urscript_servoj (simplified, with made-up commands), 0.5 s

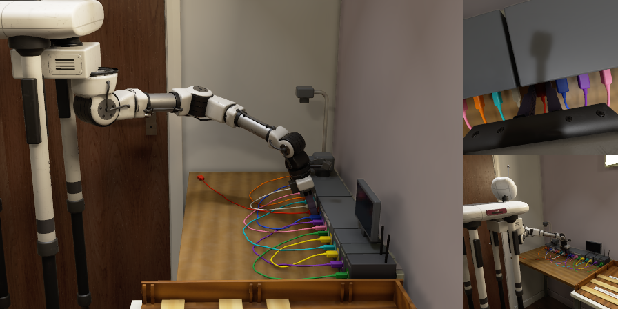R joints -43 87 105 82 -74 -61 -47, 889 23 49, 34 0 -94, 2 -100 1, 20. Torso joints 680. Base. Camera 590 -1668 728, 2 96 -28, 100 -2 1
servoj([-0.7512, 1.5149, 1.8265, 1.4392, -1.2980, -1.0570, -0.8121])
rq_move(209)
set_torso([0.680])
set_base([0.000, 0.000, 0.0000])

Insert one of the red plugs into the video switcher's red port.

servoj([-0.7567, 1.5156, 1.8242, 1.4491, -1.2917, -1.0575, -0.8172])
rq_move(174)
set_base([0.000, 0.000, -0.0001])
